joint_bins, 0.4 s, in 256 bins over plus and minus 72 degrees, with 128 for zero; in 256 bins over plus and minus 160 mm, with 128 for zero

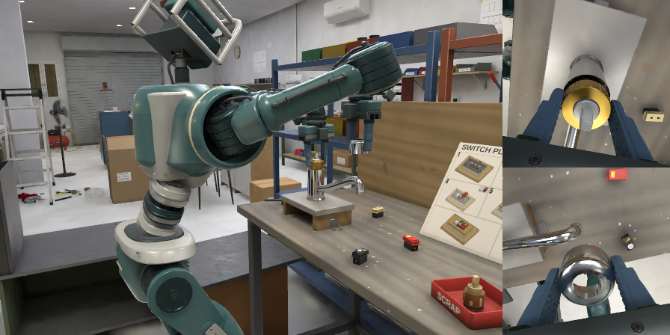R joints 121 46 -106 101 -68 93 -121, 445 -212 1080, 0 -1 -100, -10 -99 1, 54. L joints 98 15 -92 82 98 -91 153, 486 21 998, 0 0 -100, 100 -8 0, 49. Torso joints 379. Base. Camera -336 -986 1232, 49 85 -19, 87 -50 -3

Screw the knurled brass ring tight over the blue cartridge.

128 128 128 128 128 128 128 102 126 128 131 128 125 125 44 91 128 128 128 128
